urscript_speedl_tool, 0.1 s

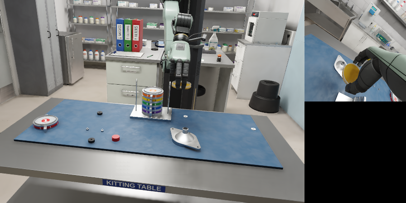R 134 288 927, 0 100 -2, -17 -1 -98, 76, tips 20 5 149, 30 100 150, 8 100 150, -13 50 72. Base. Camera 510, 2 38 92, 100 -4 0

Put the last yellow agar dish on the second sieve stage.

speedl(in_tool([-0.187, -0.136, -0.052, 0.00, 0.00, 0.00]), a=5)
rq_move(121)
set_thumb([0.000, 0.000, 0.000])
set_index([0.000, 0.000, 0.000])
set_middle([0.000, 0.000, 0.000])
set_ring([0.000, 0.000, 0.000])
set_base([0.000, 0.000, 0.00])
